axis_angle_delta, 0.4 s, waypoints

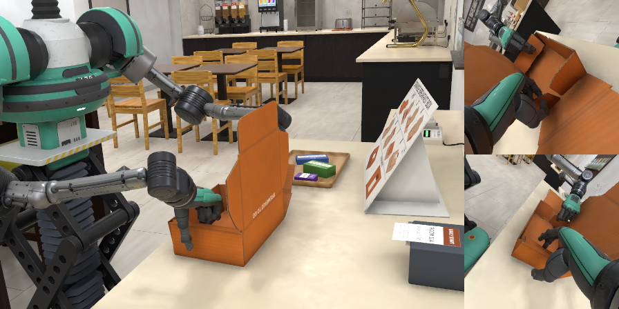R 455 -123 57, -4 17 -98, 0 99 17, 62, tips 12 9 124, 28 93 127, 8 79 125, -10 43 56, -22 41 51. L 507 113 41, 20 -12 -97, 13 99 -9, 0, tips 21 -37 106, 19 -51 107, 7 -45 62, -10 -43 56, -22 -42 50. Base. Camera 943 -921 495, -43 86 -28, 90 43 -5

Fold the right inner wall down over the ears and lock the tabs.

right position: -0.6 0.0 -0.1; rotation: 0.02 -0.28 0.96 0.7; gripper: 6.6; thumb: 0.0 0.0 0.0; index: 0.3 1.7 -0.5; middle: -0.1 -0.8 -0.2; ring: 0.0 0.0 0.0; little: 0.0 0.0 0.0
left position: 0.1 0.2 -0.5; rotation: -0.12 0.55 0.83 0.7; thumb: 0.1 -1.9 -1.2; index: 0.4 1.7 -1.2; middle: 0.0 0.0 0.0; ring: 0.0 0.1 0.0; little: 0.0 0.0 0.0
base: 0.0 0.0 0.0
